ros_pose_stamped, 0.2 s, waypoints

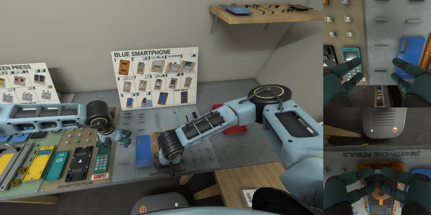R 291 -63 17, 5 -2 -100, 2 100 -2, 12, tips 19 -14 110, 19 15 110, -19 12 109, -19 -11 109. L 380 157 75, 0 0 -100, -1 -100 0, 60, tips 19 38 120, 19 -38 120, -19 -38 120, -19 38 120. Base. Head -8 50. Camera 130 -10 600, 64 -8 -77, -13 -99 0
right_pose: {position: {x: 0.2913, y: -0.0625, z: 0.0174}, orientation: {x: 0.011, y: 1.000, z: -0.008, w: 0.026}}
right_gripper: {position: 0.0120}
right_thumb: {thumb_x: 0.0185, thumb_y: -0.0135, thumb_z: 0.1101}
right_index: {index_x: 0.0186, index_y: 0.0147, index_z: 0.1097}
right_middle: {middle_x: -0.0186, middle_y: 0.0119, middle_z: 0.1087}
right_ring: {ring_x: -0.0186, ring_y: -0.0114, ring_z: 0.1087}
left_pose: {position: {x: 0.3799, y: 0.1567, z: 0.0750}, orientation: {x: 1.000, y: -0.007, z: 0.000, w: 0.000}}
left_gripper: {position: 0.0601}
left_thumb: {thumb_x: 0.0186, thumb_y: 0.0380, thumb_z: 0.1204}
left_index: {index_x: 0.0186, index_y: -0.0383, index_z: 0.1201}
left_middle: {middle_x: -0.0186, middle_y: -0.0384, middle_z: 0.1201}
left_ring: {ring_x: -0.0186, ring_y: 0.0381, ring_z: 0.1201}
base: {forward: 0.0000, left: 0.0000, turn_left: 0.000}
head: {pan: -0.131, tilt: 0.872}

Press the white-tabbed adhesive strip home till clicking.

right_pose: {position: {x: 0.2911, y: -0.0628, z: 0.0177}, orientation: {x: 0.011, y: 1.000, z: -0.008, w: 0.026}}
right_gripper: {position: 0.0132}
right_thumb: {thumb_x: 0.0185, thumb_y: -0.0153, thumb_z: 0.1099}
right_index: {index_x: 0.0186, index_y: 0.0149, index_z: 0.1086}
right_middle: {middle_x: -0.0186, middle_y: 0.0141, middle_z: 0.1087}
right_ring: {ring_x: -0.0186, ring_y: -0.0146, ring_z: 0.1087}
left_pose: {position: {x: 0.3798, y: 0.1569, z: 0.0750}, orientation: {x: 1.000, y: -0.007, z: 0.000, w: 0.000}}
left_gripper: {position: 0.0600}
left_thumb: {thumb_x: 0.0186, thumb_y: 0.0376, thumb_z: 0.1199}
left_index: {index_x: 0.0186, index_y: -0.0384, index_z: 0.1202}
left_middle: {middle_x: -0.0186, middle_y: -0.0384, middle_z: 0.1202}
left_ring: {ring_x: -0.0186, ring_y: 0.0385, ring_z: 0.1199}
base: {forward: 0.0001, left: 0.0000, turn_left: 0.000}
